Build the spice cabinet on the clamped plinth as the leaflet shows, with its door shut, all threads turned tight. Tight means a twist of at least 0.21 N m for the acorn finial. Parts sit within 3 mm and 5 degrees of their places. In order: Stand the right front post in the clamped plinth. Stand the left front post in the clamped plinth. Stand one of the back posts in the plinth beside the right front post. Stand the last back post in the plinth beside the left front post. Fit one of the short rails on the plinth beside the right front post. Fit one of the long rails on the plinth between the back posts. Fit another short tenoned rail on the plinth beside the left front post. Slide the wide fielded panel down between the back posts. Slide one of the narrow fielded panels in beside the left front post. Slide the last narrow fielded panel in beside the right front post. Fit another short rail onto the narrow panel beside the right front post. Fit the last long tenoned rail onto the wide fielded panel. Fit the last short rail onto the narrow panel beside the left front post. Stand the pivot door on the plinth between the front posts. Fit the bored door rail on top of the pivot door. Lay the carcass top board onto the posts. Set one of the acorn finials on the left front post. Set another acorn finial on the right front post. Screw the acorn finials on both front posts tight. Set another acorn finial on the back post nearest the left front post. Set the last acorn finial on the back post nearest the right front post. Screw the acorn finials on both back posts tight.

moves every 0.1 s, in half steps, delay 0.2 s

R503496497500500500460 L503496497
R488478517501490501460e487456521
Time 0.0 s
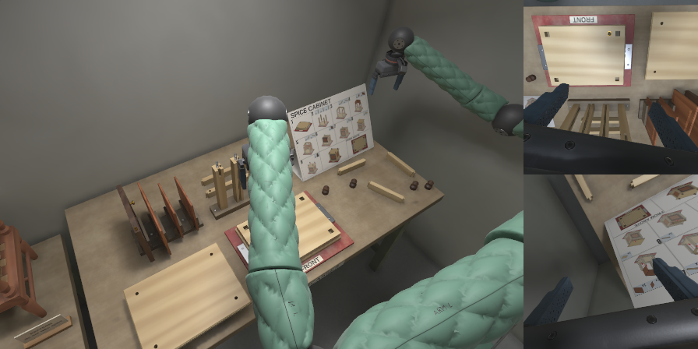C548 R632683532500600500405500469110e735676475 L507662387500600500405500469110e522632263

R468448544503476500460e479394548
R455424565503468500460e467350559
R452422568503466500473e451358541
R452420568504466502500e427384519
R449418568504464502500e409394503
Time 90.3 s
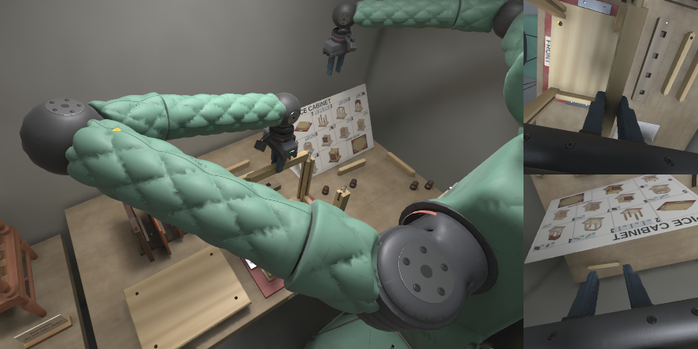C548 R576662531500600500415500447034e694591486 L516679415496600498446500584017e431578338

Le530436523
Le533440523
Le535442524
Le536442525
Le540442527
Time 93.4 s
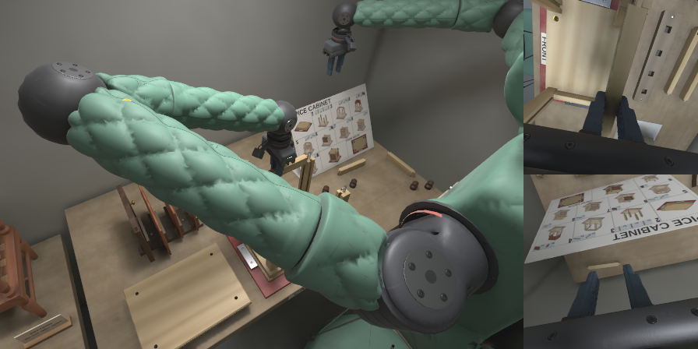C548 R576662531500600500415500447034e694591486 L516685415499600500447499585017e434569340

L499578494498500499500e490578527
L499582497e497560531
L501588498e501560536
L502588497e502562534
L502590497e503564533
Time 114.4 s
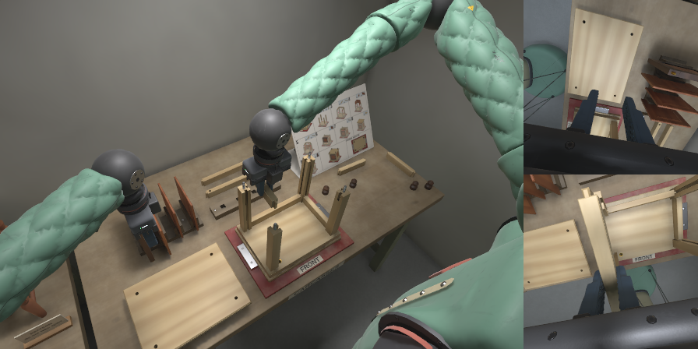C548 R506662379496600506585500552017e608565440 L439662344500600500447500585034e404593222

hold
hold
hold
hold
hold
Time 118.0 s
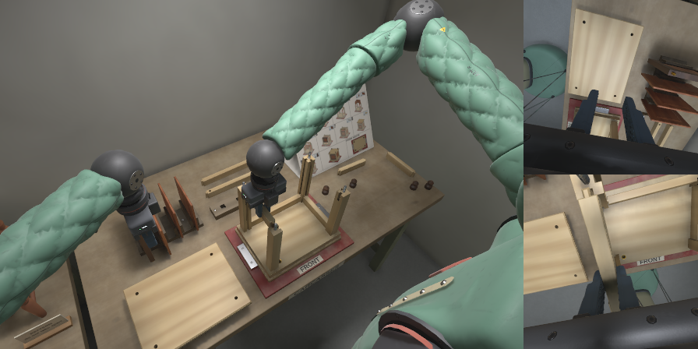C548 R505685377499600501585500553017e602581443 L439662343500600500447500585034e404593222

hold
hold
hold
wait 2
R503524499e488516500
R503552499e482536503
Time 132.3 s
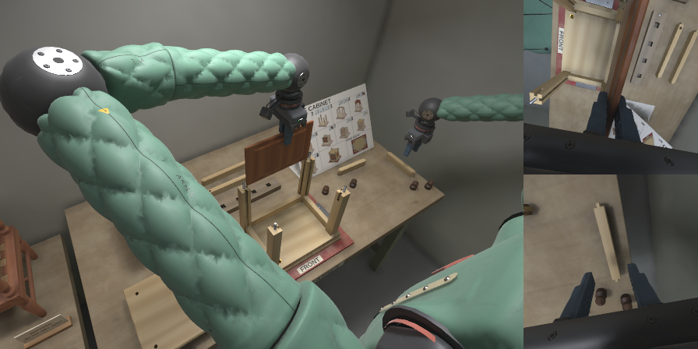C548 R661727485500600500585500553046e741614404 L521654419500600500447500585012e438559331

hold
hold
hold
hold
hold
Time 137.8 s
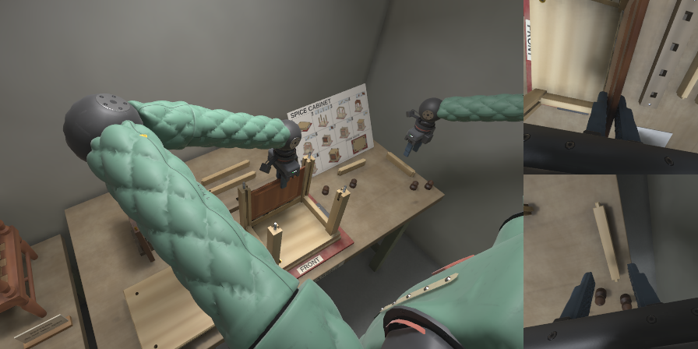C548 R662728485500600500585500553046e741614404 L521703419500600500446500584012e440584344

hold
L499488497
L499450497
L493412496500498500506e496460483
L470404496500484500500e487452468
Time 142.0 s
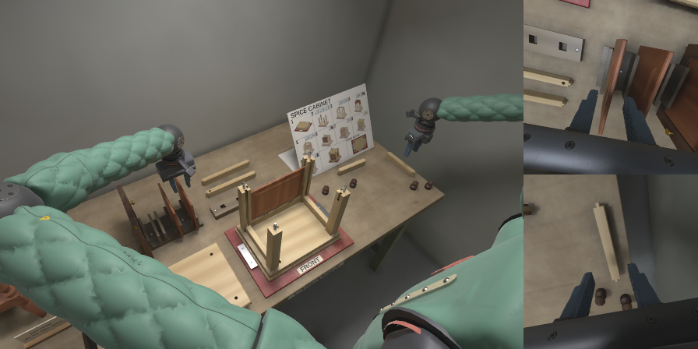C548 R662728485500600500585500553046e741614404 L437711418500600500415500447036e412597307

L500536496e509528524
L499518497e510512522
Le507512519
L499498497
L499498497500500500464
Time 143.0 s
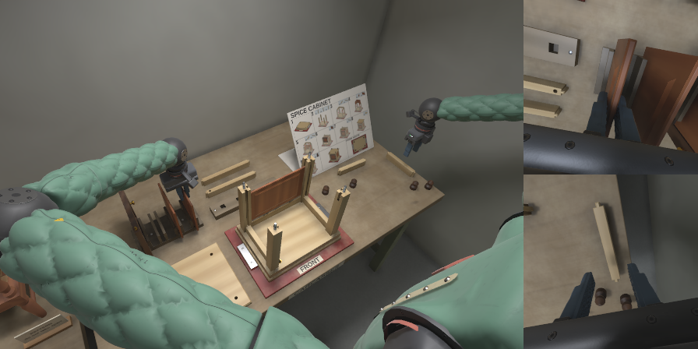C548 R662728485500600500585500553046e741613405 L437719418500600500415500447011e413601309

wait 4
L499450497
L500402496e501456491
L506380494e501444487
L516384489e504448490
L527388484
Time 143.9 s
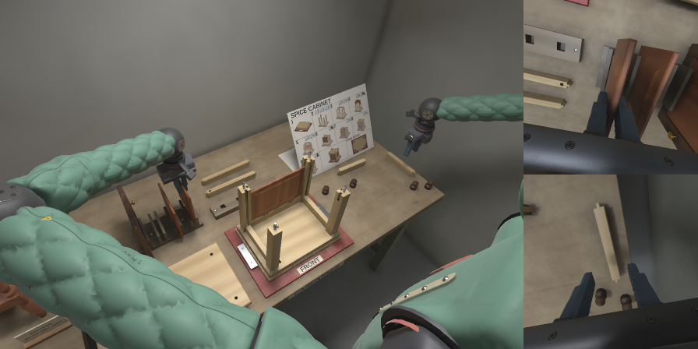C548 R662728485500600500585500553046e741614404 L437703417500600500415500447011e412593305

L534392479
L539396475e506452487
L544396475
L545394473
L546394472e508454486
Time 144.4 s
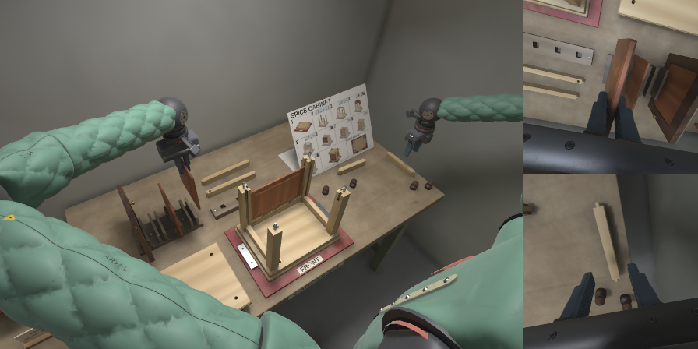C548 R662728485500600500585500553046e741614404 L446678413500600500415500447011e412581298

L546398472e511454490
L548398471e512454491
L556408466e511460493
L566416461e511462493
L578434454e513466498
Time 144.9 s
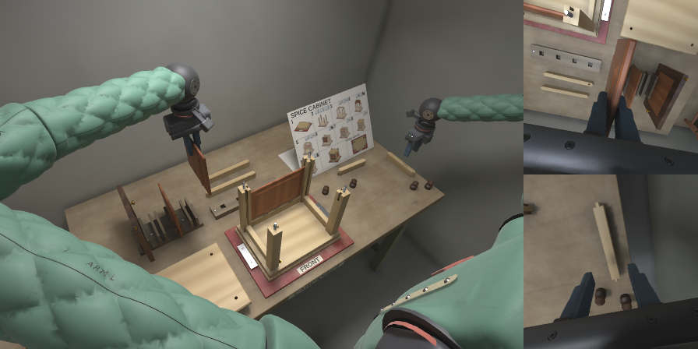C548 R662728485500600500585500553046e741614404 L460649405500600500415500447011e414565290

L585450449e514470504
L592468446e514474508
L595484446e516478517
L598492443e517480522
L595502446e515482526
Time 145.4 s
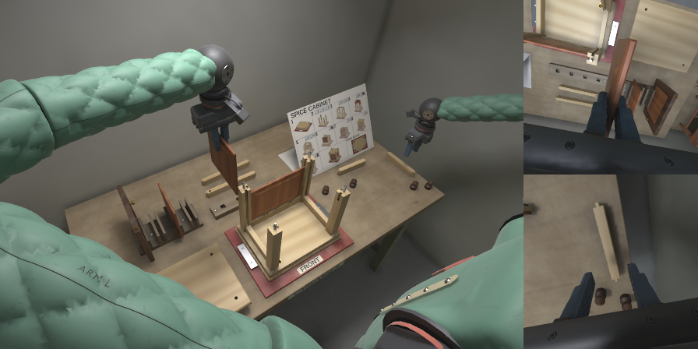C548 R662728485500600500585500553046e741614404 L484638392500600500415500447011e417556287

L580524453e514494534
L564548462e510508541
L535570477e503526544
L511576490e496534540
L500552496e498526529
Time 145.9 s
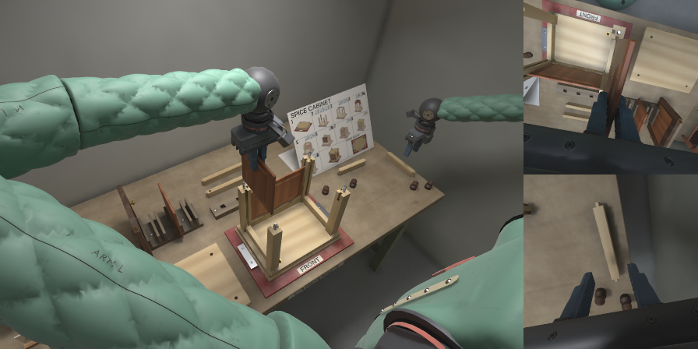C548 R662728485500600500585500553046e741614405 L502645382500600500415500447011e419554292

hold
hold
hold
hold
hold
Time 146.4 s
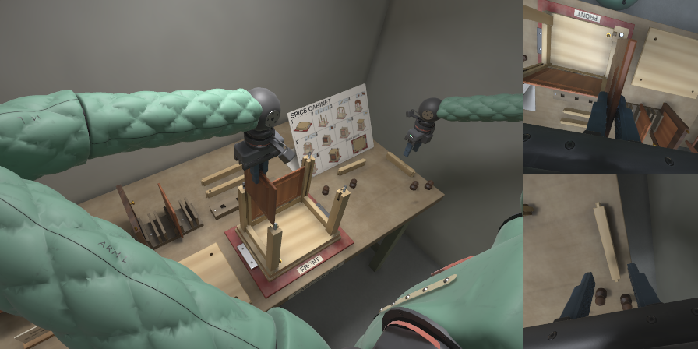C548 R662728485500600500585500553046e741614404 L503654382500600500415500447011e419557296

hold
hold
hold
hold
L498496496
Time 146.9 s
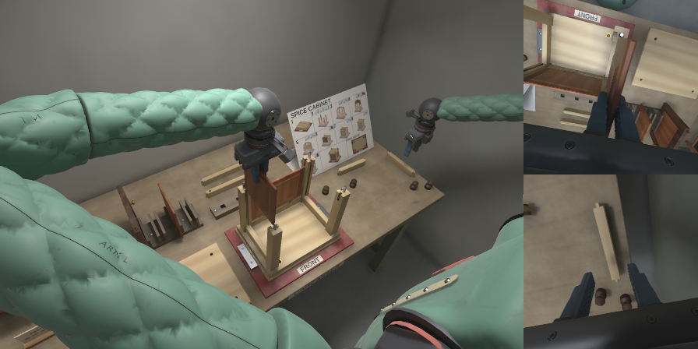C548 R662728485500600500585500553046e741614405 L503654382500600500415500447011e419558296

hold
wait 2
L499500497
L500502496
L499504494
L498506496
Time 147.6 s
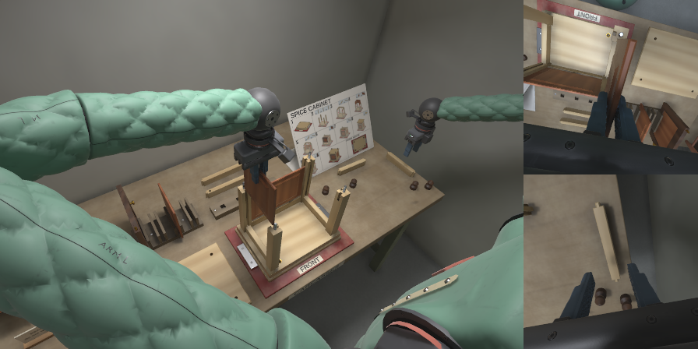C548 R662728485500600500585500553046e741614405 L502654382500600500415500447011e419558296

L499508497
L499506497
L499506497
L499506497
L500504496
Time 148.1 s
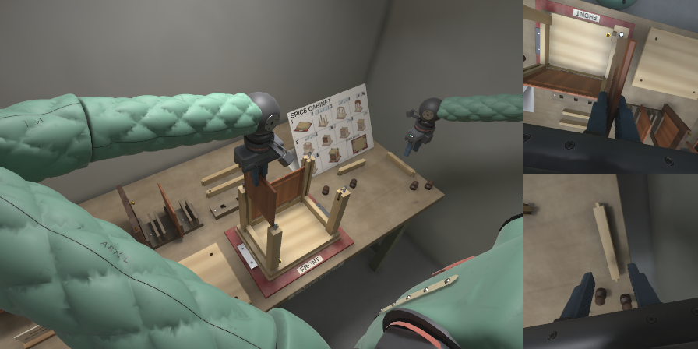C548 R662728485500600500585500553046e741614404 L502657382500600500415500447011e418559296

hold
hold
hold
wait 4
L499518497
L499542497
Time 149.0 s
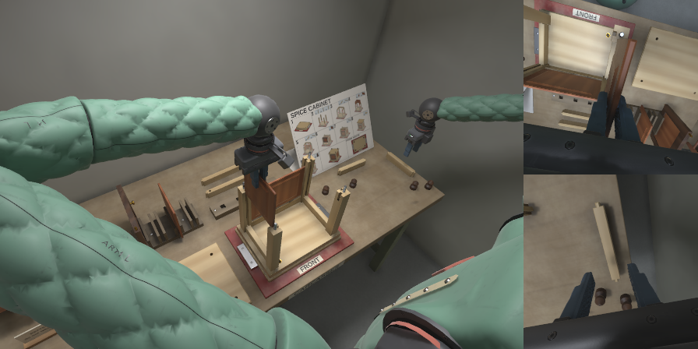C548 R662728485500600500585500553046e741614404 L502658381500600500415500447011e418560297

L499562497e500532535
L497572498e504536540
L498578496e502540539
L500578496e502546539
L500576496502500501500e502546539
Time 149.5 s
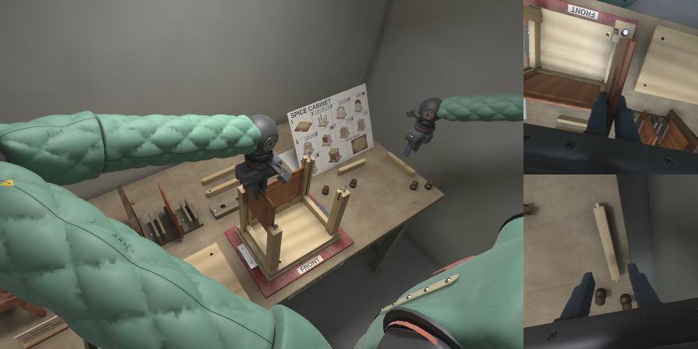C548 R662728485500600500585500553046e741614405 L502676382500600499415500447011e418568303

L499578497e502548539
L499572497e505548538
L499566497e502542532
L499546497
L499528497
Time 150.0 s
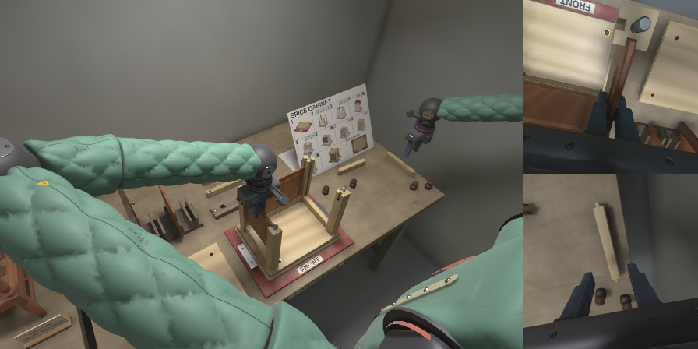C548 R662728485500600500585500553046e741614405 L502696382500600500415500447011e418579311

L500520496
L500518496
L499510497
hold
hold
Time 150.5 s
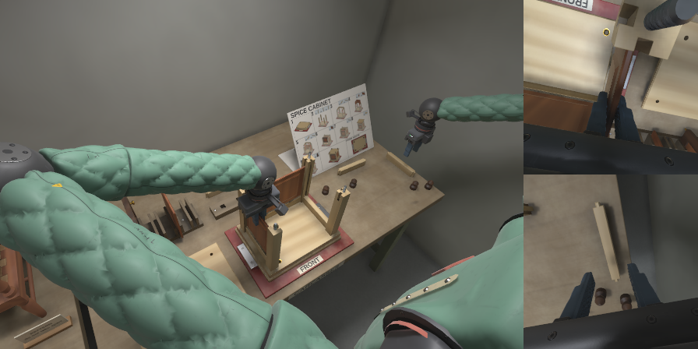C548 R662728485500600500585500553046e741614404 L502703381500600500415500447011e418583313

L499498497
hold
hold
hold
L499500497500500500518
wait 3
L499472497
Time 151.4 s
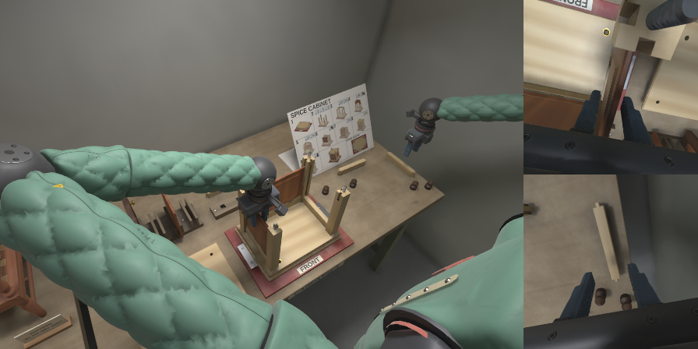C548 R662728485500600500585500553046e741614405 L502703382500600500415500447029e418583313

L499426497e502460485
L494392499500500500506e500438469
L488382500e502440466
L464410508e494464461
L427454523e485494460
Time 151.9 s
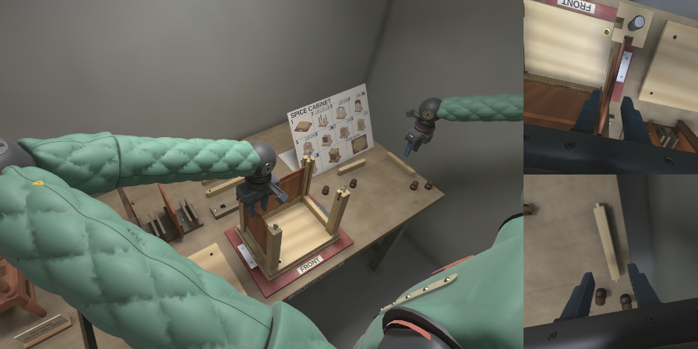C548 R662728485500600500585500553046e741614404 L501684382500600500415500447034e417572306

L399484534e481512462
L390496538e480516467
L390498538e484520476
L394500535502500501500e487520483
L395502534e490522489
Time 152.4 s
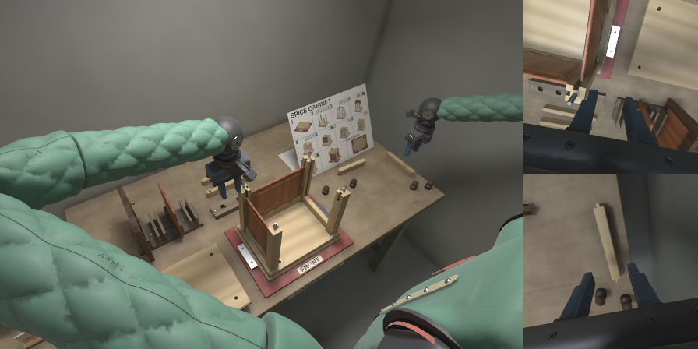C548 R661728485500600500585500553046e741614405 L476678391500600499415500447035e412573293

L394504535e491524495
L391512536e493528503
L394518535e495530511
L396524535e497532517
L396528535e500532523
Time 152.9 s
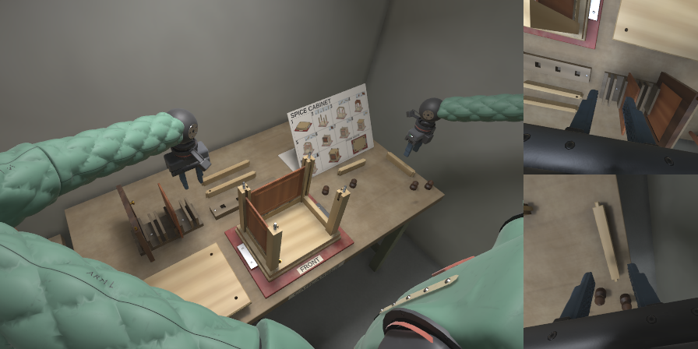C548 R662728485500600500585500553046e741614404 L451680400500600500415500447035e410577289

L406536531e501536529
L419544525e502540534
L446538516e503532530
L475520506
L496502500
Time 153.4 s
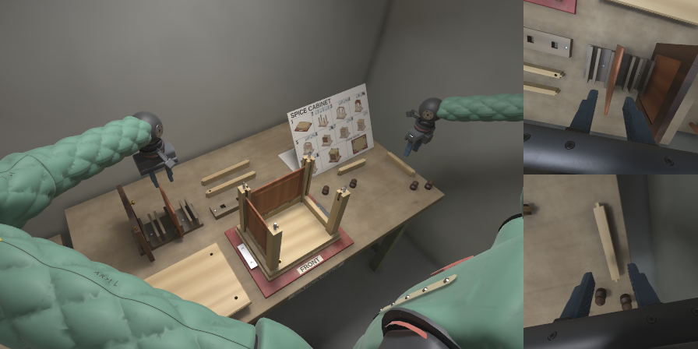C548 R662728485500600500585500553046e741614404 L425691409500600500415500447035e408586292

hold
hold
hold
hold
hold
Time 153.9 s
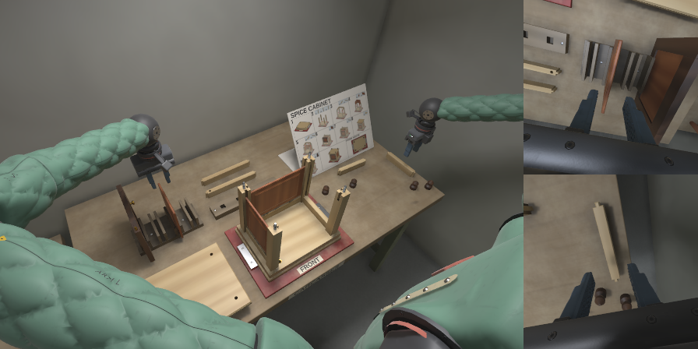C548 R662728485500600500585500553046e741614404 L424692409500600500415500447035e408586293

hold
L499530497
L499562497
L499578497
L498576499e500568523
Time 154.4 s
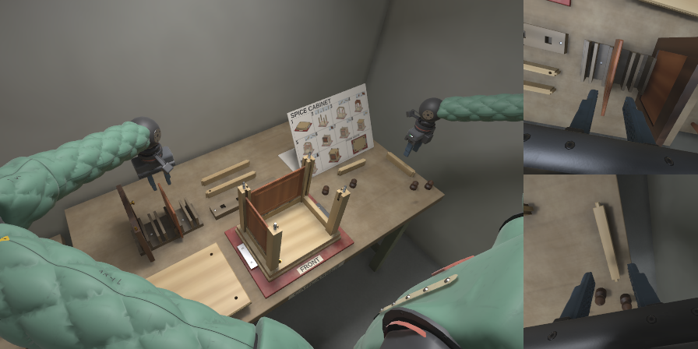C548 R662728485500600500585500553046e741613404 L425696409500600500415500447035e408588293

L499568497e501566522
L499562494501500498500e504550524
L499546497e506536525
L499536497
L501518498
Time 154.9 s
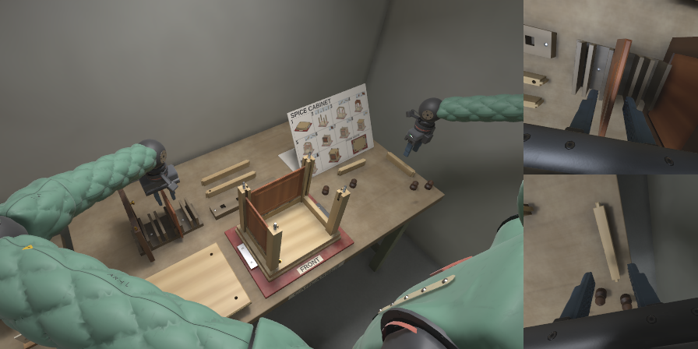C548 R662728485500600500585500553046e741614404 L424717409501600500415500447035e408602297

hold
hold
L499498497500500500464
hold
hold
hold
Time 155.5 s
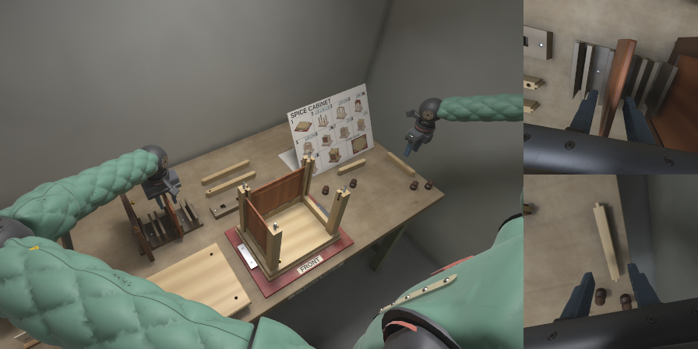C548 R662728485500600500585500553046e741614404 L424719410500600500415500447035e408604298

hold
hold
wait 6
L499450497
L501404498e500462493
L508380498e501450491
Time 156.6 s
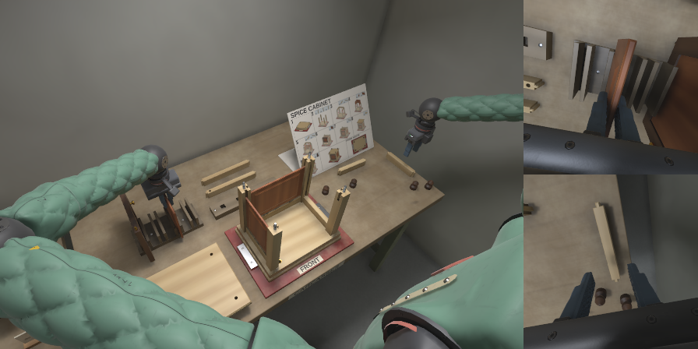C548 R662728485500600500585500553046e741614404 L424717410500600500415500447011e408603297

L524386496e506450499
L544396497e509454505
L560406502
L569410503
L573416500e513464520
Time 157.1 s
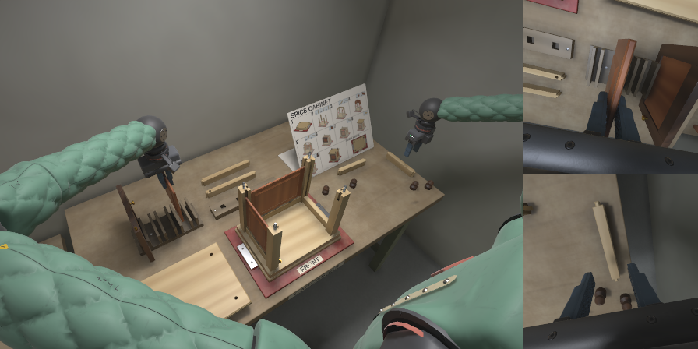C548 R662727485500600500585500553046e741614404 L431690410500600500415500447011e408591293

L573414500e518458525
L573412500e519458526
L573412500e519462526
L573414500e520464529
L577416501e524460534
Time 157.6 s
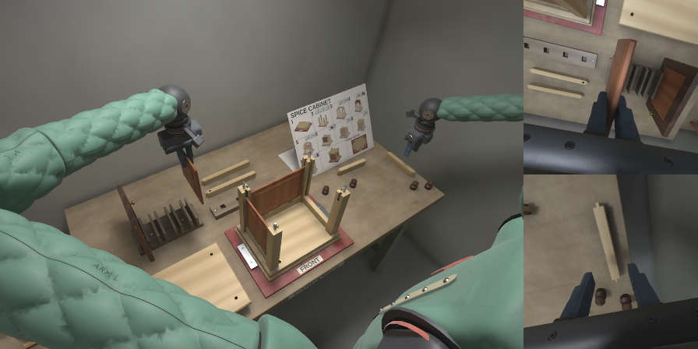C548 R662728485500600500585500553046e741614404 L453666411500600500415500447011e412576295

L580422500e526460535
L587428500e529464541
L589436501e531466545
L593446501e534470552
L600454501e538472556
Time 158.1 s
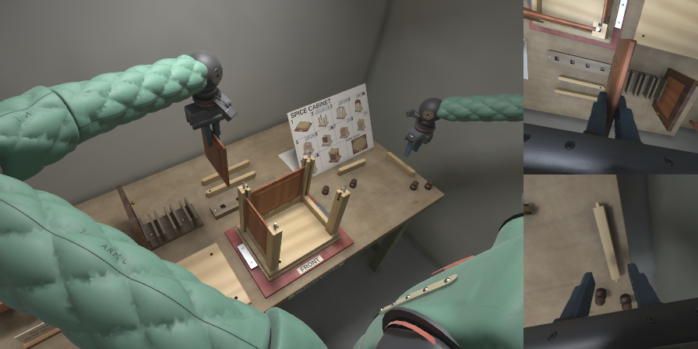C548 R662728485500600500585500553046e741614404 L475646412500600500415500447011e418564301

L608464501e541474563
L608474501e545476565
L605484501500500500500
L609490502
L611494503e554488576
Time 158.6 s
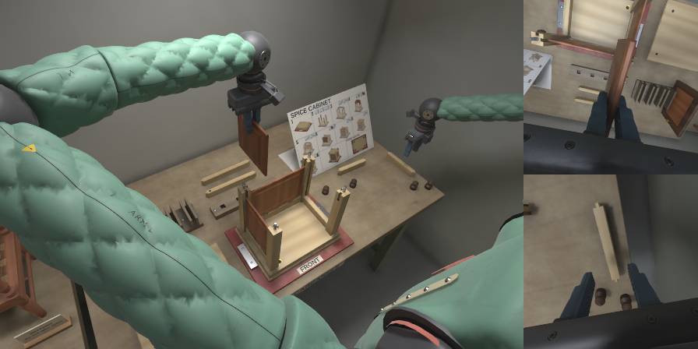C548 R662728485500600500585500553046e741613404 L500639413500600500415500447011e426557311

L608496501e556488572
L609496499e561490573
L610496500e564490572
L609496502e570492574
L608500501e571498575
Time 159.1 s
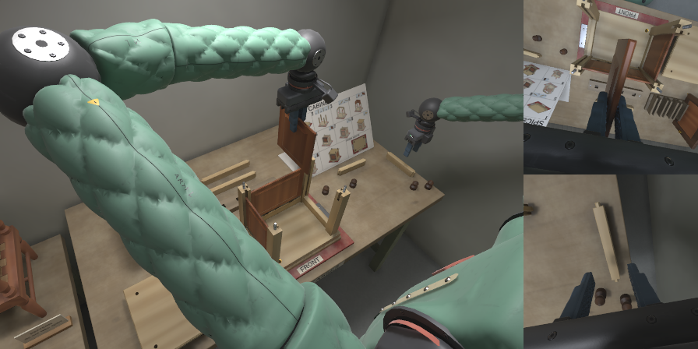C548 R662728485500600500585500553046e741614404 L533638414500600500415500447011e443551330

L592522500e563510569
L571546499e553524566
L539568498e533538553
L512574496e517544541
L498550496
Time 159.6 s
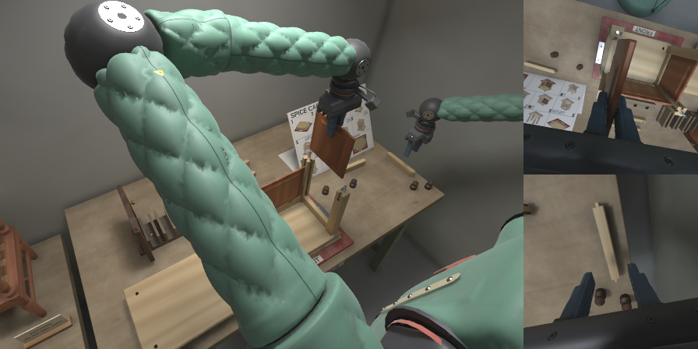C548 R662728485500600500585500553046e741613405 L555648415500600500415500447011e457552345

hold
L500496496
hold
hold
hold
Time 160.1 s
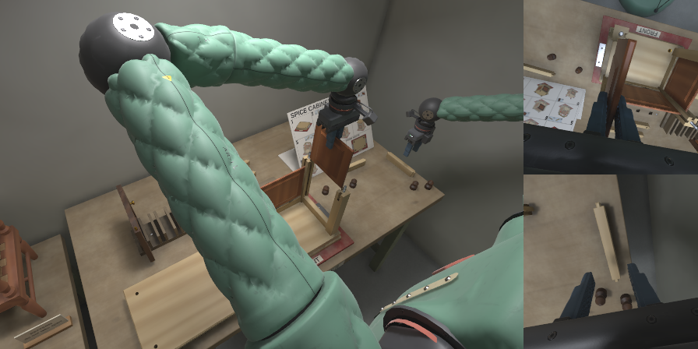C548 R662728485500600500585500553046e741614404 L555654415500600500415500447011e457555347

hold
hold
hold
hold
hold
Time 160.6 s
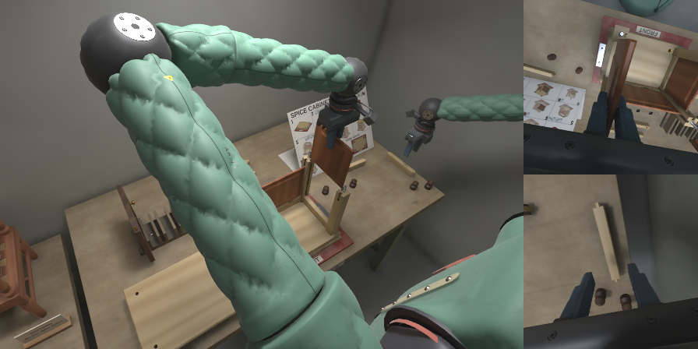C548 R662728485500600500585500553046e741614404 L555654415500600500415500447011e457555347

L499500497
L499504497
L498508496
L498508496
L499506497
L500506496
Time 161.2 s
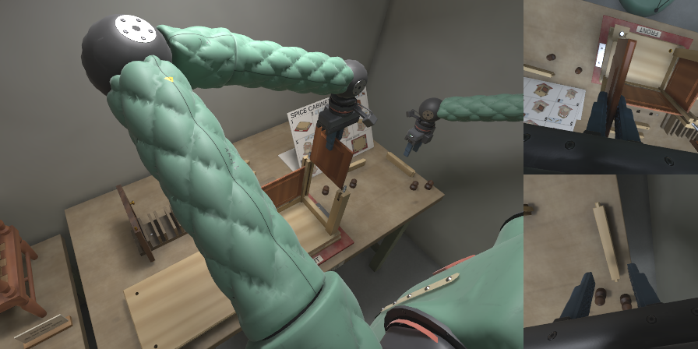C548 R662728485500600500585500553046e741614404 L555656415500600500415500447011e457556348

L500506496
L499504497
hold
L498498496
hold
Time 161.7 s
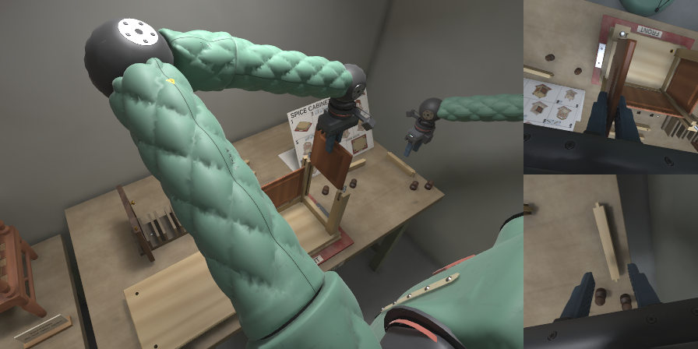C548 R662728485500600500585500553046e741614404 L555659415500600500415500447011e457558349

hold
hold
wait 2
L500518496
L500542496
L499562497e513540529
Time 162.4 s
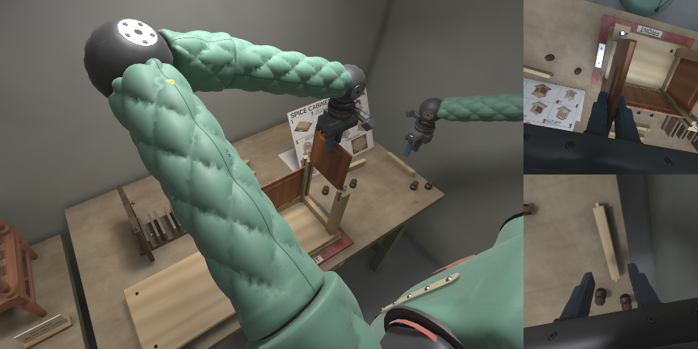C548 R662728485500600500585500553046e741614404 L555659415500600500415500447011e456558349

L499570497e514540530
L499576497e515548533
L500578496e512554533
L499578497e513554532
L499574497
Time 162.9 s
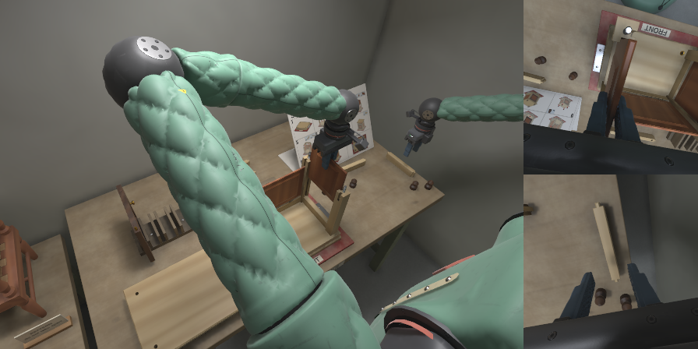C548 R662728485500600500585500553046e741614404 L555680415500600500415500447011e458568355

L499570497
L498564496
L499546497
L500528496e509528515
L500520496e510522514
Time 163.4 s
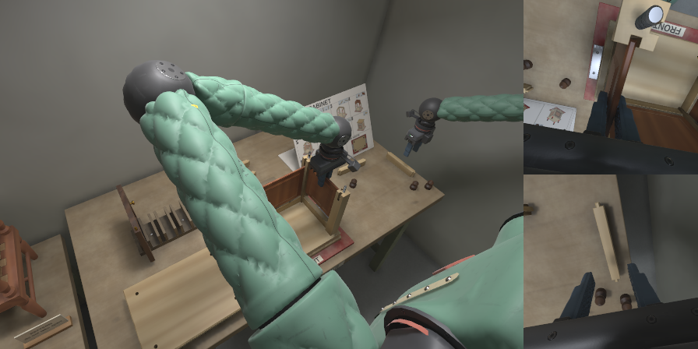C548 R662728485500600500585500553046e741614404 L555699415500600500415500447011e460580360

L499518497e507522511
L499510497e508518510
hold
hold
hold
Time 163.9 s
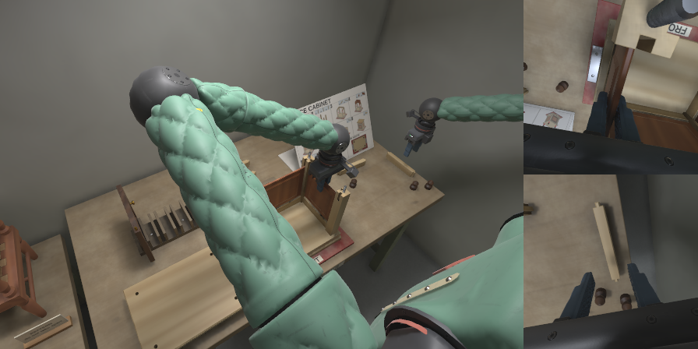C548 R662728485500600500585500553046e741614404 L555703415500600500415500447011e461582361

hold
hold
hold
L499496497
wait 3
R500532496 L499498497500500500518
R499568494 L499490497
R500584493 L499452497
R500576496 L494412499500502500534e490460482
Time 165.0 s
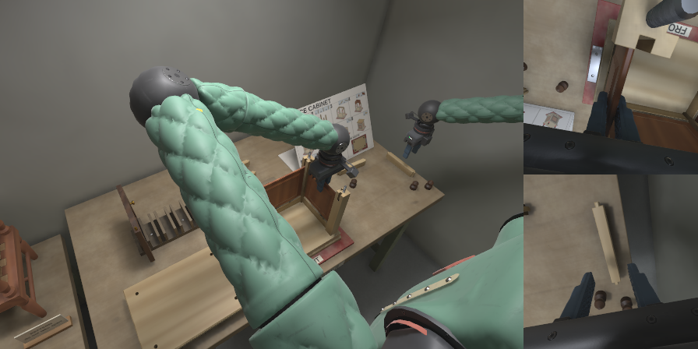C548 R662733485500600500585500553046e740614405 L555703415500600500415500447011e461582361

R500558496e467522531 L473402502500508500500e478454470
R500538496502500501460 L447412505500518500500e465468462
R500520496500500500460 L420434512500528500500e448488454
R498502499500500500460 L401454516500534500500e442504453
L394466524500536500500e445516456
